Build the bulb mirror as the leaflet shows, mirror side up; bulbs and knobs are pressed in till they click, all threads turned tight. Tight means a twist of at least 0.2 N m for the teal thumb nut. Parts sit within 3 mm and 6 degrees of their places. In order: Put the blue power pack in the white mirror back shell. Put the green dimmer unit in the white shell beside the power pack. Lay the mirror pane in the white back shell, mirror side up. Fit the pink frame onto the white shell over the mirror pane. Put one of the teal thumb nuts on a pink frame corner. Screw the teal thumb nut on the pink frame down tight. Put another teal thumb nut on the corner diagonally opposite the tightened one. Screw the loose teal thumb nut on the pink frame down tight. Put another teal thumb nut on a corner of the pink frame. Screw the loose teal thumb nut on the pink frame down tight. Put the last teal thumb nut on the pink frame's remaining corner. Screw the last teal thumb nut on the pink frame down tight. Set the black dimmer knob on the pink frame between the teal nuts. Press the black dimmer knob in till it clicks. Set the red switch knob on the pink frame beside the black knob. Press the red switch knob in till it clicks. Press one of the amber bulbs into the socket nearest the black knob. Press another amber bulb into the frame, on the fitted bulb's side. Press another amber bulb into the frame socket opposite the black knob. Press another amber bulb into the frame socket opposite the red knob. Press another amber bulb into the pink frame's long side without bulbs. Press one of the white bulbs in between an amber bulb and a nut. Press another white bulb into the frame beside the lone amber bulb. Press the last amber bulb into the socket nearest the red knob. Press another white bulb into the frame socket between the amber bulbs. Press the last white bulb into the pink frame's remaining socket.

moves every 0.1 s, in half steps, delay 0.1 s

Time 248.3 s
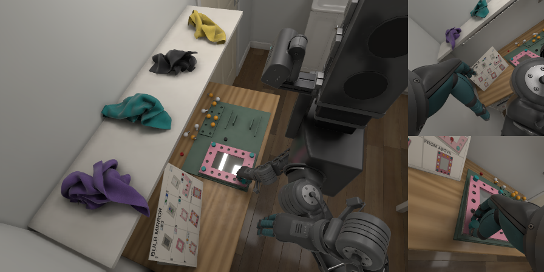C557 R524798368499600499423500563017t516531624i524563626m506563624r490543556e613763410 L538668280500600500593500464096t515512623i521394624m504394625r487393622e584697231

R500500500500496500500t500503499i500498499m500499499
R502500499500494500500t500499500i500502500m500501500
R502500499500482500500t500497500i500504500m500503500
R500500500500464500500t500497500i500504500m500504500
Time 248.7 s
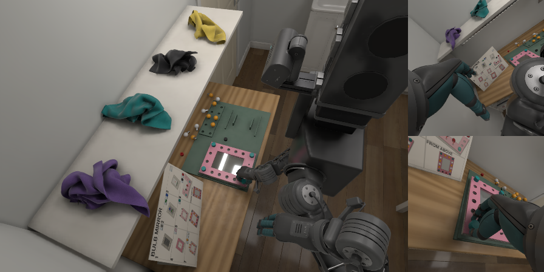C557 R524798368499600500421500562019t516530624i524564626m506564625r490543556e613763411 L538668280500600500593500464096t515512623i521394624m504394625r487393622e584697231

R501500502500432500500e495506585
R501500502500404500500t500498500i500502500m500501500r500499502
R499500503501388502500r500499505
R500500500500386500500r500497506e450480637
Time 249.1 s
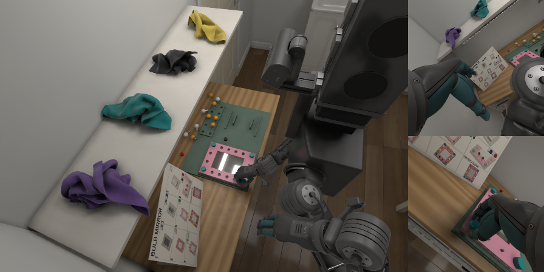C557 R524798368500600500401500511027t515526624i524568626m506568625r490542557e612764426 L538668280500600500593500464096t515512623i521394624m504394625r487393622e584697230

R498498501498386501500m501500501r500498506
R499498503498386501500i500499500r500499505
R499500503497386499500
R498500501499386498500r500500502
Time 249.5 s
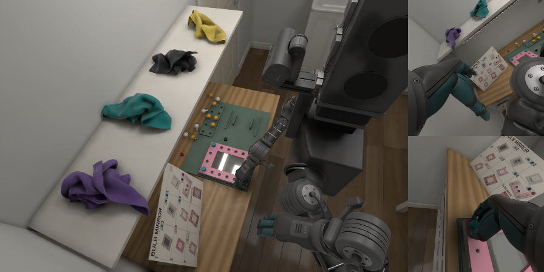C557 R524798368499600501425500434027t515526624i524568626m506568626r490540564e599758453 L538668280500600500593500464096t515512623i521394624m504394625r487393622e584697231

R496498501499386498500
R498500501497386499500
R498500501497386499500
R497498499499386498500e400468470
